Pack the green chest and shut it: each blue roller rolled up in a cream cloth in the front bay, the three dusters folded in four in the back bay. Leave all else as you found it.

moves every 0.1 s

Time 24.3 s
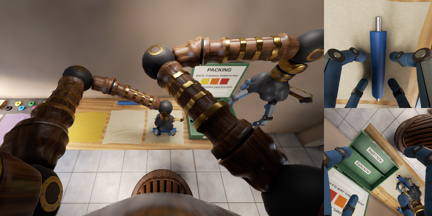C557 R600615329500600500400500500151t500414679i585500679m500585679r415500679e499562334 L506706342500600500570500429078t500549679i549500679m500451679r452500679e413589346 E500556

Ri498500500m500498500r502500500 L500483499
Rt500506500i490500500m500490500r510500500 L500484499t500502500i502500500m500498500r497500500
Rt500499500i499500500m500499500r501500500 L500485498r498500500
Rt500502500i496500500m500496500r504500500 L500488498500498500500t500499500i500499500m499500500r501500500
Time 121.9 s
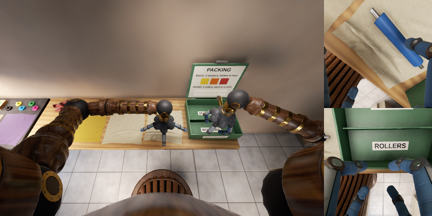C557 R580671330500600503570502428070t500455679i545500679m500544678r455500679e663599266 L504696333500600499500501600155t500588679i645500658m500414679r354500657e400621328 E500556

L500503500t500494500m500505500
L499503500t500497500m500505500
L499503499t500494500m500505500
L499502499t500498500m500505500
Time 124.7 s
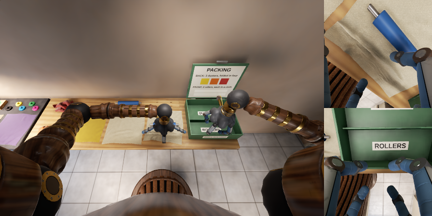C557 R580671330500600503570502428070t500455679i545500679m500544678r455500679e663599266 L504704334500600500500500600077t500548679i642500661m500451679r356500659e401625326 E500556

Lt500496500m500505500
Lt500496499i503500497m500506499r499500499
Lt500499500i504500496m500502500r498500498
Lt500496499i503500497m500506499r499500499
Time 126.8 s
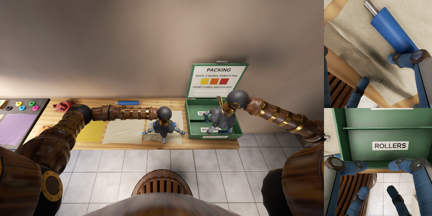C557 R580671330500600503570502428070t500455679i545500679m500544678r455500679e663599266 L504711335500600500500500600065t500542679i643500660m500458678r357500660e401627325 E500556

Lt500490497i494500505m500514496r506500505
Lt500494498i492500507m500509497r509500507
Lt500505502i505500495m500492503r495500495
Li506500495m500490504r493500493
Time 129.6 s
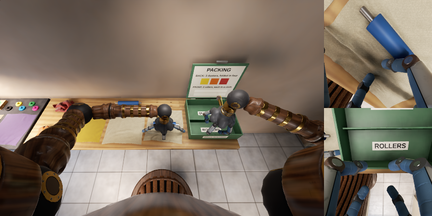C557 R580671330500600503570502428070t500455679i545500679m500544678r455500679e663599266 L504711339500600500501500600030t500525678i646500657m500475678r355500658e402626326 E500556

L499501500t500494498i497500503m500510496r504500503
L499501501t500489494i493500506m500518491r506500505
Lt500487494i490500508m500519490r508500506
Li492500507r508500506
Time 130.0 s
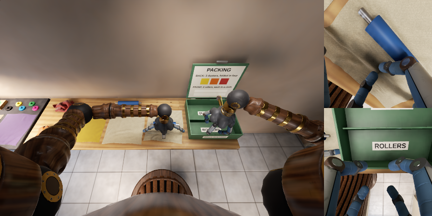C557 R580671330500600503570502428070t500455679i545500679m500544678r455500679e663599266 L504712339500600500501500600005t500514673i640500663m500490671r360500662e402626326 E500556

L499499499t500509506i506500495m500488508r494500496
Lt500510506i508500493m500487509r492500494
L499499500t500509505i508500493m500486508
Lt500504502m500494503
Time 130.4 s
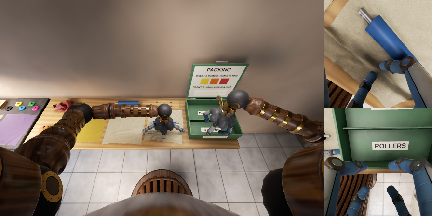C557 R580671330500600503570502428070t500455679i545500679m500544678r455500679e663599266 L504711340500600500501500600019t500519677i644500659m500481677r357500660e402626326 E500556

Lt500503502r496500496
Lt500504502r497500497
Lm500497501
Lt500505502m500497501
Lt500506502m500496501r497500497
L499497499t500507503m500496502
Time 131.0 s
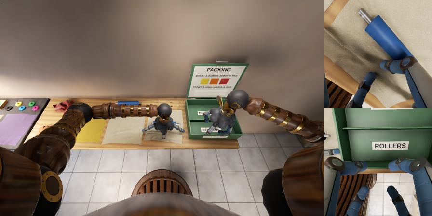C557 R580671330500600503570502428070t500455679i545500679m500544678r455500679e663599266 L504711340500600500501500600024t500521678i646500657m500478678r359500662e402626326 E500556

L499494499t500508503m500494502r497500497
L499493498t500503501m500498501r497500497
L499493498t500500499m500499500r494500494
L499495498t500499498m500499499
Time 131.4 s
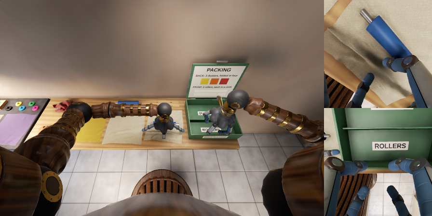C557 R580671330500600503570502428070t500455679i545500679m500544678r455500679e663599266 L504709339500600500501500600034t500528680i646500657m500474680r361500664e402625326 E500556

L499498497
L499500497t500503499m500496499
L499500497t500502500m500498500
L499499496t500505500m500495500
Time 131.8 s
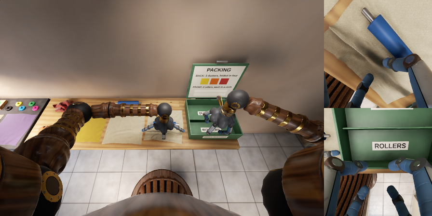C557 R580671330500600503570502428070t500455679i545500679m500544678r455500679e663599266 L504709338500600500501500600038t500529679i646500657m500472679r360500663e402625326 E500556

L499499496t500503500m500497500
L499500496t500505500m500494500
L499500495t500502500m500497500
L499499495t500505500m500494500
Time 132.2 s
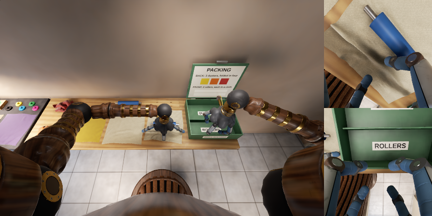C557 R580671330500600503570502428070t500455679i545500679m500544678r455500679e663599266 L504709337500600500501500600048t500534679i646500657m500467679r360500663e401625326 E500556

L499499496t500502500m500497500
L499499497t500505500m500494500
L499500497t500503500m500497500
L499500497t500506500m500495500
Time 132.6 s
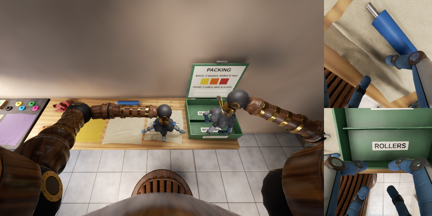C557 R580671330500600503570502428070t500455679i545500679m500544678r455500679e663599266 L504708336500600500501500600057t500538679i646500657m500462679r360500663e401625326 E500556

L499499497t500503500m500497500
L499499497t500505500m500494500
Lm500496500
hold
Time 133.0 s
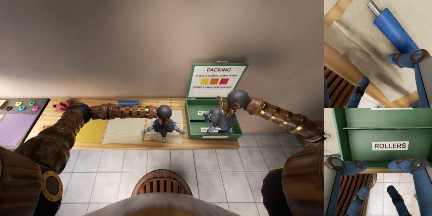C557 R580671330500600503570502428070t500455679i545500679m500544678r455500679e663599266 L504708335500600500501500600068t500544679i646500657m500456679r360500663e401626325 E500556

hold
L500500499
L500502499
L499504499
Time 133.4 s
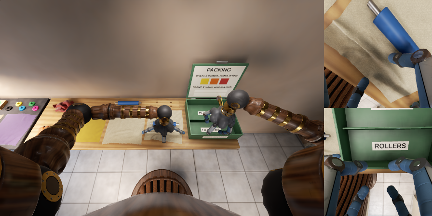C557 R580671330500600503570502428070t500455679i545500679m500544678r455500679e663599266 L504709335500600500501500600069t500544679i646500657m500456679r360500663e401626325 E500556

L499505499
L499505499
L499506499
L499505499
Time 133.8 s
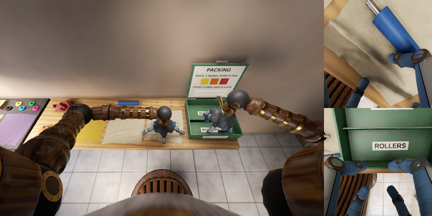C557 R580671330500600503570502428070t500455679i545500679m500544678r455500679e663599266 L504711335500600500501500600069t500544678i646500657m500456678r360500663e402626325 E500556

L499505499
hold
Lt500501501
hold
Lt500502501m500500501
L499505498t500501501m500501501
Lt500496499i498500502m500506499r495500496
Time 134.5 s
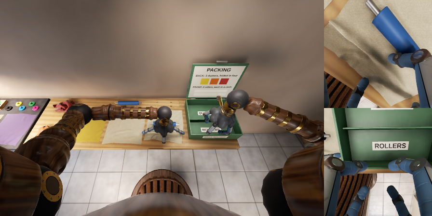C557 R580671331500600503570502428070t500455679i545500679m500544678r455500679e663599266 L504711336500600500501500600069t500544678i646500657m500456678r360500663e402626325 E500556

L499505499t500490497i494500505m500514496r499500499
Lt500486495i493500506m500519493r504500503
Li492500506r508500506
Lt500495499i492500506m500505499r507500505
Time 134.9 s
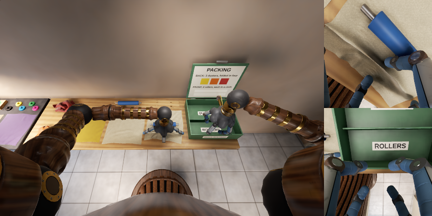C557 R580671330500600503570502428070t500455679i545500679m500544678r455500679e663599266 L504712336500600500501500600040t500532674i639500663m500473672r366500667e402627325 E500556

R499499498 L499501498t500511505i507500494m500486506r488500490
Lt500514507
L499501500t500515507m500489505
Lt500513505i503500497m500493503
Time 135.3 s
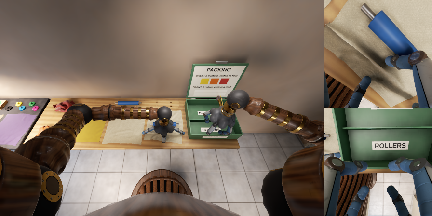C557 R580671330500600503570503428070t500455679i545500679m500544678r455500679e663599266 L504712336500600500501500600054t500537678i645500658m500463677r357500661e402626325 E500556

L499504501t500507503m500497502
L499505501t500499500i499500501m500501500r499500499
L499505502t500494498i494500505m500507498r502500501
Lt500490496i492500506m500514495r505500504
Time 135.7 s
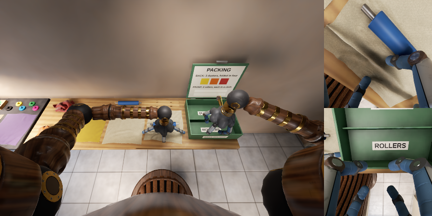C557 R580671331500600503570502428070t500455679i545500679m500544678r455500679e663599266 L504712337500600501501499600052t500535677i644500659m500464677r357500661e402626325 E500556

L499504501t500489495i492500506m500517493r508500506
Lt500491497i492500506m500514494r506500505
L499501500i492500505m500508497r504500503
L499500500t500512507i508500494m500486508r492500494
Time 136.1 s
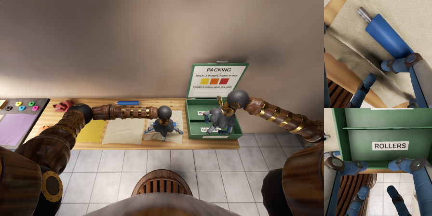C557 R580671330500600503570502428070t500455679i545500679m500544678r455500679e663599266 L504713337500600500501500600023t500523672i634500667m500481670r368500669e402626325 E500556

L499500500t500517508r493500494
L499500500t500519508i512500491r493500495
Lt500515506m500491504r493500494
L499504501m500493503r492500493
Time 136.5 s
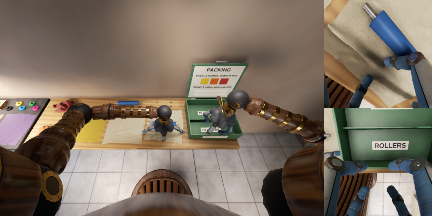C557 R580671330500600503570503428070t500455679i545500679m500544678r455500679e663599266 L504712338500600500501500600045t500533678i645500658m500469677r360500663e402626326 E500556

hold
Lt500510505
L498505501m499494503
hold
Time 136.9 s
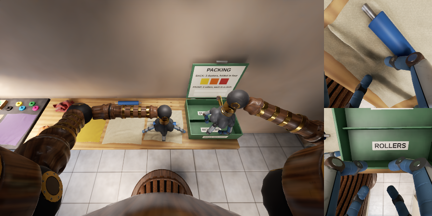C557 R580671331500600503570502428070t500455679i545500679m500544678r455500679e663599266 L504711338500600500501500600046t500533679i646500658m500467678r354500658e402626326 E500556

hold
Lt500511504
Lm499494503
L498503500t500512504m499493503
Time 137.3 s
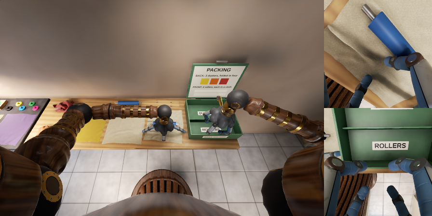C557 R580671331500600503570502428070t500455679i545500679m500544678r455500679e663599266 L504711338500600500501500600047t500533679i646500658m500467679r354500657e402626326 E500556

L498500500t500513504m499492503
L499497500t500513503m499491502
L499495499m500493501
L499496498500501500500t500506500m500499499
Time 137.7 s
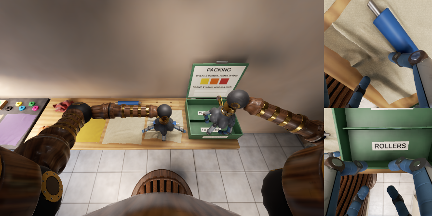C557 R580671330500600503570502428070t500455679i545500679m500544678r455500679e663599266 L504710337500600500501500600068t500546682i646500658m499459681r354500657e402625326 E500556

L499497498500503500500t500497498m501503498
L500499497500504500500t500494497m501501498
L500499497500504500500t500494498m501501499
L500499496500504500500t500498499m500498500
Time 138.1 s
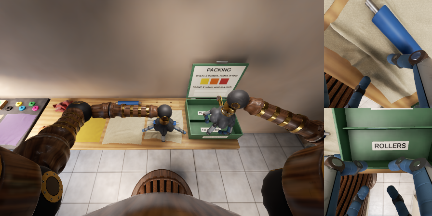C557 R580671330500600503570502428070t500455679i545500679m500544678r455500679e663599266 L504709337500600500507500600061t500541679i646500658m500461679r354500657e402624327 E500556

L500500496500505499500
L500500496500505499500t500502499m500496500e500501500
L500499496500504500500e501501500
L500499496500504500500t500503500m500496500
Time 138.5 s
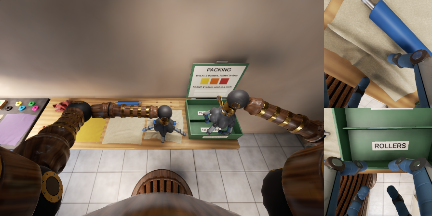C557 R580671330500600503570502428070t500455679i545500679m500544678r455500679e663599266 L505709335500600500514500599066t500543679i646500658m500457679r354500657e402624327 E500556

L500500498500505500500
L499501499
L499502499500501500500t500501500
L499503499
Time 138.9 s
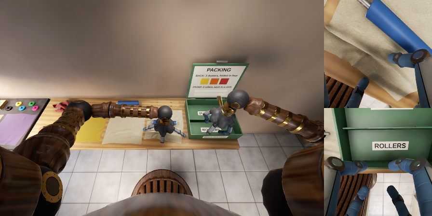C557 R580671330500600503570502428070t500455679i545500679m500544678r455500679e663599266 L505710335500600500518500598070t500544679i646500658m500455679r354500657e402623327 E500556

L499504499
L499505499
L499504499
L499504498
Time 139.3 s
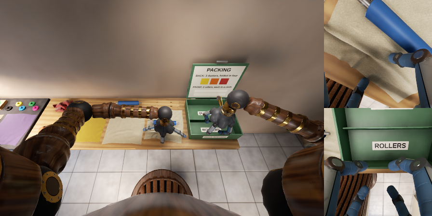C557 R580671330500600503570502428070t500455679i545500679m500544678r455500679e663599266 L505711335500600500518500598070t500545679i646500658m500455679r354500657e402624327 E500556

hold
L499504499
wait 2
Lt500499500m500502500
Lt500494498i497500503m500509497r504500503
L499504500t500490497i493500506m500514496r508500506
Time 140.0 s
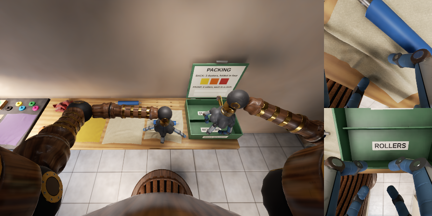C557 R580671330500600503570502428070t500455679i545500679m500544678r455500679e663599266 L505712335500600500518500598062t500541677i645500659m500460677r356500659e402624327 E500556

Lt500486495m500520493r508500506
L499502499t500489496i492500506m500516494r508500506
Lt500494499i492500506m500508498r508500506
Lt500499501i495500504m500500501r505500503
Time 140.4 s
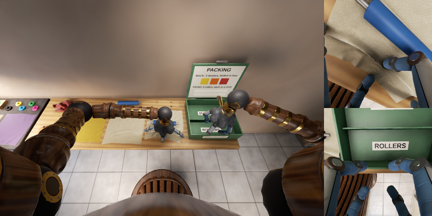C557 R580671330500600503570502428070t500455679i545500679m500544678r455500679e663599266 L505712335500600500518500598034t500529674i635500666m500476672r366500666e402624327 E500556

L500499500t500505503i503500498m500492504r497500498
Lt500509505i510500492m500487506r490500493
L499500501t500510504m500486505r491500494
L499501502t500509504i508500493m500492503r492500494
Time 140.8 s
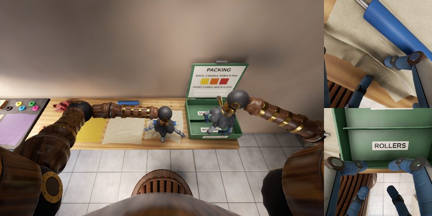C557 R580671330500600503570502428070t500455679i545500679m500544678r455500679e663599266 L505712336500600500518500598050t500535677i643500660m500465677r358500661e402624327 E500556

Lt500508504m500494503r495500496
L499502501t500502502i501500499m500500501r498500498
L499502501t500496499i496500503m500507498r503500502
L499503501t500490496i493500506m500516494r506500505
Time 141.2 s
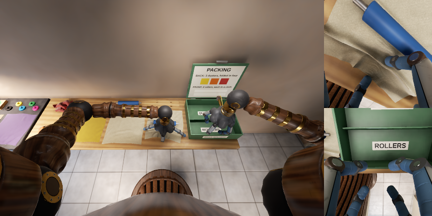C557 R580671330500600503570502428070t500455679i545500679m500544678r455500679e663599266 L505712337500600500518500598047t500533677i643500660m500467677r357500660e403624328 E500556

L499503501t500488495i492500506m500519492r508500506
L499501500t500490496i492500506m500515493r508500506
L500500500t500496499i492500506m500506498r508500506
L500499501t500500501i492500505m500499502r508500505
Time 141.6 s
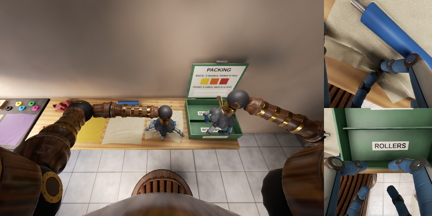C557 R580671330500600503570502428070t500455679i545500679m500544678r455500679e663599266 L505712337500600500518500598020t500522673i634500667m500483670r366500667e403624327 E500556

Lt500503503i492500505m500494505r508500505
L499499500t500503503i492500505m500494504r508500505
L499500500t500503503i492500505m500495504r508500505
L499500501t500502502i496500502m500496503r504500502
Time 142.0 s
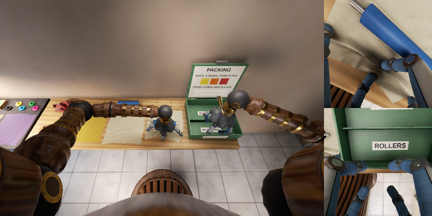C557 R580671330500600503570502428070t500455679i545500679m500544678r455500679e663599266 L505712338500600500518500598028t500524675i624500673m500477675r375500673e403624328 E500556

Lt500505503i508500495m500495503r492500495
L500501500t500506503i516500489m500494502r482500488
Lt500506503i519500487m500494502r481500487
L499502500t500507504i514500490m500493503r487500490
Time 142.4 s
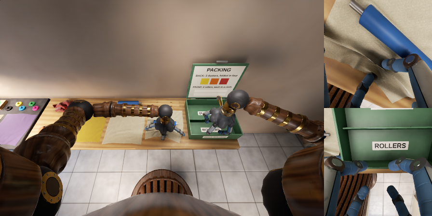C557 R580671330500600503570502428070t500455679i545500679m500544678r455500679e663599266 L506712338500600500518500598033t500526676i640500662m500473677r359500662e403623328 E500556

Lt500508504i509500493m499494503r493500494
Lt500508504m499493503
Lt500509504
Lm500493503
R499499499500503500500 L499501499t500510503m500492503
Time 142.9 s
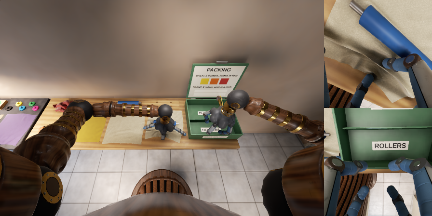C557 R580671330500600503570502428070t500455679i545500679m500544678r455500679e663599266 L506711339500600500518500598037t500528678i646500658m500471678r354500657e403623328 E500556

R499498499499509500500 L499498499t500510503
R499497499499513500500 L499495499t500509503m500493503
R499496499499514500500 L499492499
R499495499499514500500 L499488499t500498499m500502499
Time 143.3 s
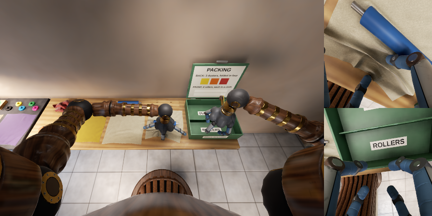C557 R580670330500600502557502418070t500455679i545500679m500544678r455500679e662601265 L506709338500600500518500598056t500538681i646500658m500463681r354500657e403622328 E500556

R499495499499514500500e496510501 L499487499t500495498m500504498
R499496499499514500500 L499488500t500495498
R499497500499514500500 L499489499
R499497499499514500500 L498490499500504500500
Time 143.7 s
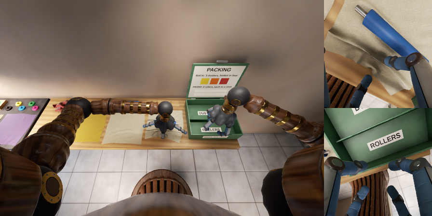C557 R580668330500600500538500407070t500455679i545500679m500544678r455500679e661605265 L505704338500600500518500598047t500533679i646500658m500467679r354500657e402620330 E500556

R498498498499513500500 L497491499500509500500
R497498498500513500500e498503502 L494491498500513500500
R496497497500513500500e502492506 L491491496500514500500
R495497496500512499500e503489508 L487492496500514500500
